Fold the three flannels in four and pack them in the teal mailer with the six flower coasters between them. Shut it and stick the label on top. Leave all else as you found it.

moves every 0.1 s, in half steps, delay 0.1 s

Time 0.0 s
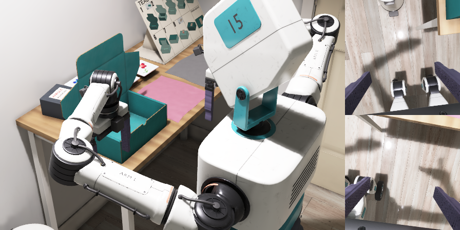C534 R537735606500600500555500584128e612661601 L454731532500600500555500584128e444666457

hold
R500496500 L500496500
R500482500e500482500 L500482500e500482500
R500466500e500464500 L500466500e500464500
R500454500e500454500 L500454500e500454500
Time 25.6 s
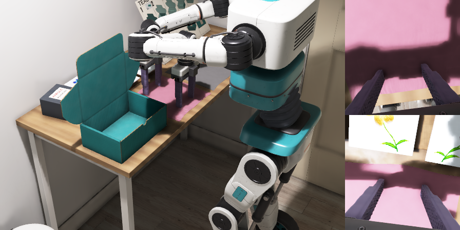C534 R478770695500600500557500582074e547689719 L511770671500600500557500582076e474678611

R500508500 L500504500
R500508500 L500504500
R500508500 L500506500
R500508500 L500508500
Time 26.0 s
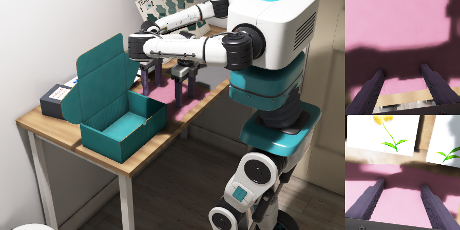C534 R478771695500600500557500582074e547690719 L511771671500600500557500582076e474679611

L500508500
R500508500500500500490 L500508500500500500490
R500508500500500500490 L500508500500500500490
R500510500500500500490 L500508500500500500490
R500508500
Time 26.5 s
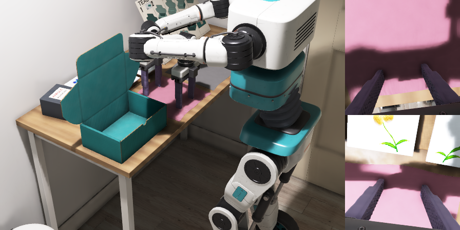C534 R478771695500600500557500582074e547690719 L511771671499600500557500582069e474679611

L500506500
hold
R502508500500500500493 L500506498500500500492
hold
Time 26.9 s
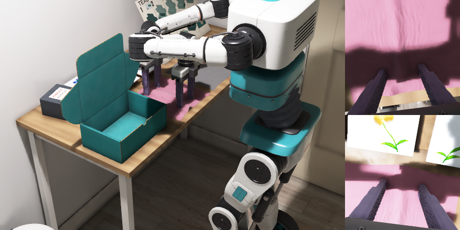C534 R478771695500600500557500582065e547690719 L511771672499600500557500582066e474679611

R500506500500500500490 L499506498498500500491
hold
R500508500500500498503 L498508500
L498508500500500500500
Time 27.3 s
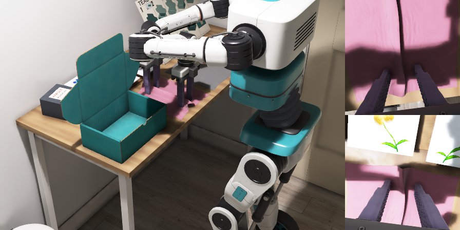C534 R478771695500600500557500582048e547690719 L511771672500600500557500582049e474679611

R502508500500502500494 L499506498500500500493
hold
L500508500
hold
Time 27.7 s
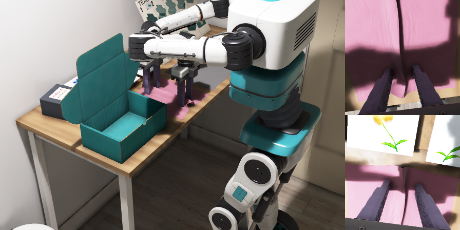C534 R478771695499600500558500582051e548690719 L511771671500600500557500582043e474679611

hold
hold
R502510500499500498490 L500506498500500500490
R502510500499500498490 L500506498500500500490
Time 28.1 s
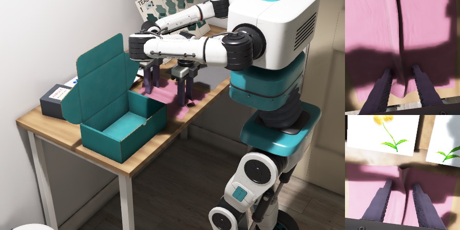C534 R478771695500600500558500582033e547690719 L511771671500600500558500582042e474679611

R502510500500500500500 L500508500500500500490
R502508500
L500508498498500500490
hold
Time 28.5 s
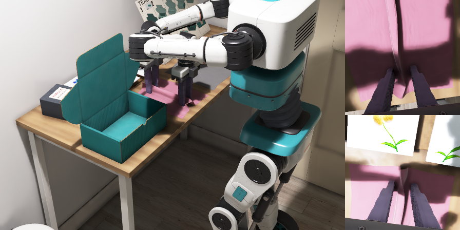C534 R478771695500600500558500582032e547690719 L511771672499600500558500582033e474679611

R500508500500500500493
L499508498
L499508498500500500504
R502508500500500498504
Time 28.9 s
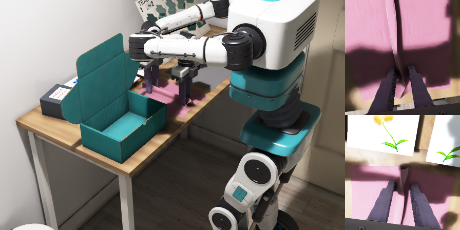C534 R478771695499600500558500582032e547690719 L511771672500600500558500582026e474679611

hold
hold
R502508500498500500492 L499508498500500500491
hold
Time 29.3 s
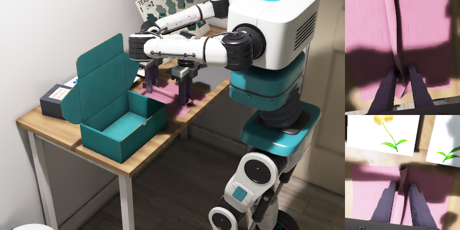C534 R478771695500600500558500582026e547690719 L511771672500600500558500582026e474679611

hold
hold
R500510500500500500500
hold
R500508500500500500491 L500506500498498500491
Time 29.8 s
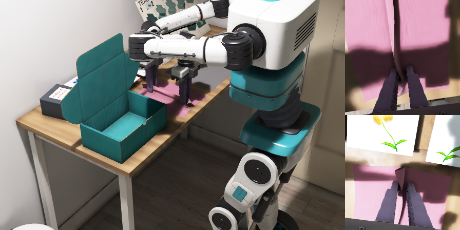C534 R478771695500600500558500582018e547690719 L511771671499600500558500582018e474679611

R500508500500500500491 L500508500498498500491
R502508500500500500495 L499508498500500500495
L499508498
hold
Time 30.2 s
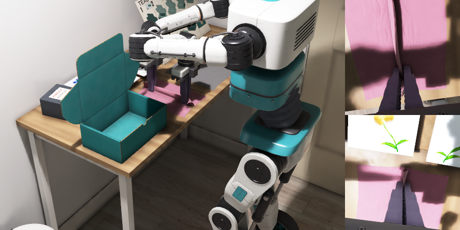C534 R478771695499600500558500582002e547690719 L511771672500600500557500582007e474679611

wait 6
R502510500
hold
R502508500
hold
hold
hold
L500506500
R502510500
L500508500
R502508500
hold
hold
hold
hold
R502510500
hold
R502508500
hold
hold
hold
L500506500
R502510500
hold
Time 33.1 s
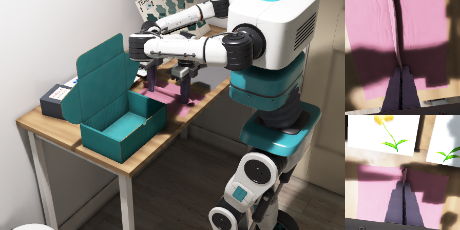C534 R478771695499600500558500582002e548690719 L511771672499600500557500582002e474679611

R502508500 L500508500
hold
hold
hold
hold
R502510500
hold
R502508500
hold
hold
hold
hold
R502510500 L500506500
hold
R502508500 L498508500
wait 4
R502510500
hold
hold
R503500503 L502498500
R505490505499500498500 L503488503
R504478507 L504474507
R504468507500498500500 L504466509500498500500
